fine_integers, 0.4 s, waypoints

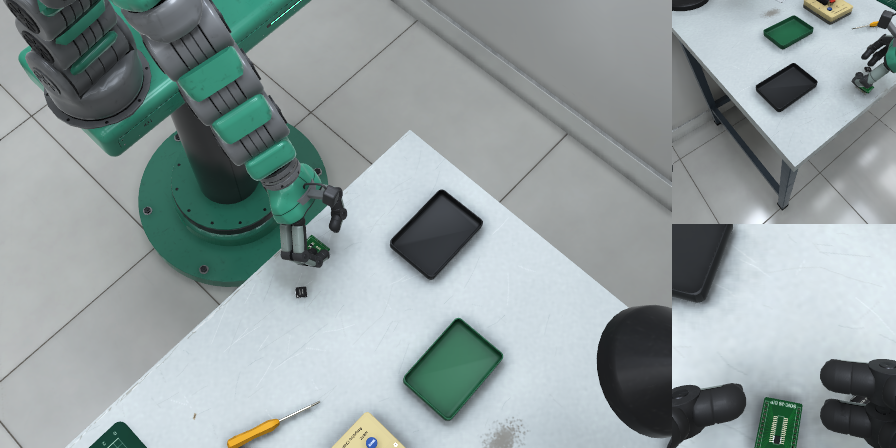R 566 -161 906, 55 4 -84, 29 -94 15, 37, tips 0 -28 129, 12 26 130, -12 26 130. L 444 191 1142, 57 -52 -64, -67 -74 0, 126, tips 0 75 145, 12 -74 147, -12 -74 147. Camera 884 -450 1963, -29 28 -92, 71 70 -1
56628,-16095,90642,29135,5068,8807,3744,0,-2823,12933,1151,2631,13037,-1152,2630,13037,44440,19140,114222,24198,-9287,11422,12610,0,7515,14544,1151,-7409,14653,-1151,-7409,14652

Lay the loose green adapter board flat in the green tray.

56175,-16690,85591,29187,5100,8632,3743,0,-2777,12937,1152,2641,13039,-1151,2641,13039,44434,19134,114220,24198,-9287,11421,12610,0,7515,14544,1151,-7409,14652,-1152,-7409,14652
